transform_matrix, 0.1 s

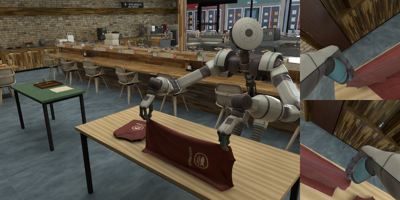R 895 -303 251, -3 0 -100, 100 -1 -3, 0, tips 23 49 153, 31 67 155, 4 58 153. L 899 297 250, -3 0 -100, -100 1 3, 0, tips 22 -44 154, 30 -64 155, 6 -65 154. Base. Camera 2020 898 909, -66 -69 -30, -71 70 -4
right matrix: 0.007 0.999 -0.034 0.895 1.000 -0.007 0.002 -0.303 0.002 -0.034 -0.999 0.251; gripper: 0.000; thumb: 0.023 0.049 0.153; index: 0.031 0.067 0.155; middle: 0.004 0.058 0.153
left matrix: -0.013 -0.999 -0.034 0.899 -1.000 0.013 0.001 0.297 0.000 0.034 -0.999 0.250; gripper: 0.000; thumb: 0.022 -0.044 0.154; index: 0.030 -0.064 0.155; middle: 0.006 -0.065 0.154
base: 0.000 0.000 0.000

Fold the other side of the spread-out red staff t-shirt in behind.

right matrix: 0.007 1.000 -0.006 0.881 1.000 -0.007 0.004 -0.303 0.004 -0.006 -1.000 0.232; thumb: 0.027 0.086 0.136; index: 0.029 0.041 0.142; middle: 0.007 0.049 0.148
left matrix: -0.013 -1.000 -0.007 0.886 -1.000 0.013 -0.002 0.296 0.002 0.007 -1.000 0.232; thumb: 0.026 -0.086 0.135; index: 0.028 -0.036 0.142; middle: 0.007 -0.054 0.148
